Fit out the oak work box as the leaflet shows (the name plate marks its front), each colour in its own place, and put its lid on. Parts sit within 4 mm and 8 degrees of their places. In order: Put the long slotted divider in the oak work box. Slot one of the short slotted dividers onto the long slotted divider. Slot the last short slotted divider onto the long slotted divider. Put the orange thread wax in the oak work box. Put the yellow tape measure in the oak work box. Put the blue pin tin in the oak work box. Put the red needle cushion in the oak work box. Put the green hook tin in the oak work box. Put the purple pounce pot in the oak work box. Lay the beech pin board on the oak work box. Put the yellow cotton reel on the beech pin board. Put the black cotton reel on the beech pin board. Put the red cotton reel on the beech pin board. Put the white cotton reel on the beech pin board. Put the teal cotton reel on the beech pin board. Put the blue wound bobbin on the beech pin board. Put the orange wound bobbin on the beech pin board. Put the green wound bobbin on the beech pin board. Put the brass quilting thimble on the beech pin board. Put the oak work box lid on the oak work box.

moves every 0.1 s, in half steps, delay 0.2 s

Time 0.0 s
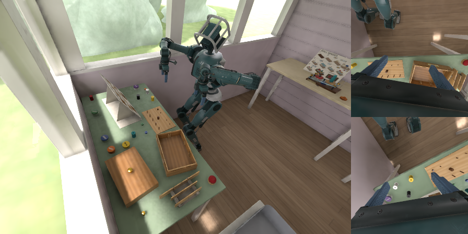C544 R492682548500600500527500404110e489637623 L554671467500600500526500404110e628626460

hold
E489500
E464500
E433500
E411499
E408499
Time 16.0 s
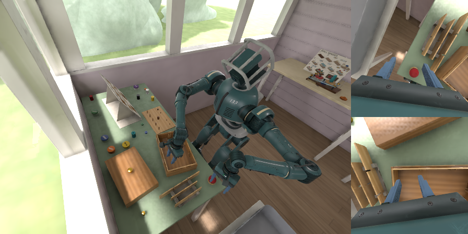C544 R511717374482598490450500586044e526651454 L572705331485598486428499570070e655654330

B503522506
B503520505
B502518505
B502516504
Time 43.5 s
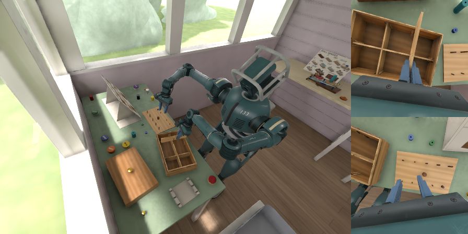C544 R492705469487598483420500560040e537656543 L520715414465593488469500595004e575653356

L499530502
L499526502
L500526500
L500524500
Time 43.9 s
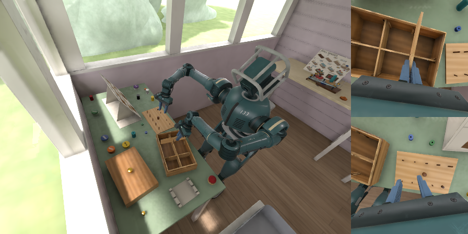C544 R492705469487598483420500560040e537656543 L520719414465593488469500595004e575656356

L500522500
L500524500
L498522499
L498518499
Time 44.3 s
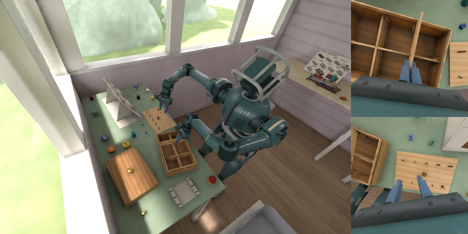C544 R492705469487598483420500560040e537656543 L520725415465593488469500595004e575659356

L500510500
hold
hold
hold
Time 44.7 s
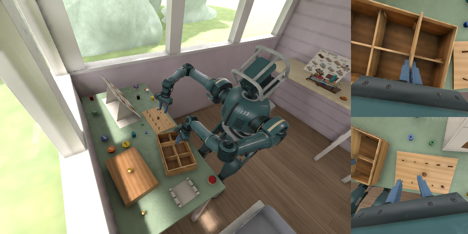C544 R492705469487598483420500560040e537656543 L520729414465593488469500595004e575661357

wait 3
L500500500501500498500
L502502501
L500504500
L500506500
L500508500
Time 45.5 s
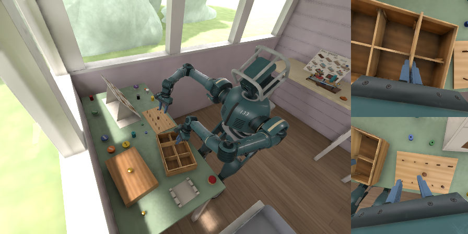C544 R492705469487598483420500560040e537656543 L520729414465593489469500595004e575661357

L500506500
L500506500
L500506500
L502508501
